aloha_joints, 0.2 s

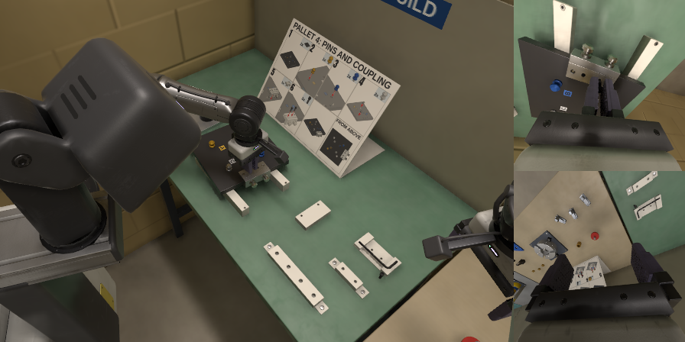R joints 107 12 -93 62 -75 99 -129, 624 -55 345, 0 0 -100, 0 100 0, 94. L joints 49 79 -59 113 80 -84 151, 412 452 88, 0 0 -100, -88 -47 0, 9. Torso joints 374. Base. Camera 258 -191 847, 17 62 -77, 96 -27 0
[0.855, 1.386, -1.034, 1.973, 1.390, -1.463, 2.627, 0.09, 1.872, 0.213, -1.619, 1.082, -1.317, 1.723, -2.260, 1.00, 0.374, 0.000, 0.000, 0.000]

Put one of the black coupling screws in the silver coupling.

[0.844, 1.383, -1.038, 1.970, 1.382, -1.451, 2.627, 0.00, 1.872, 0.214, -1.619, 1.082, -1.317, 1.723, -2.260, 1.00, 0.374, 0.000, 0.000, 0.000]
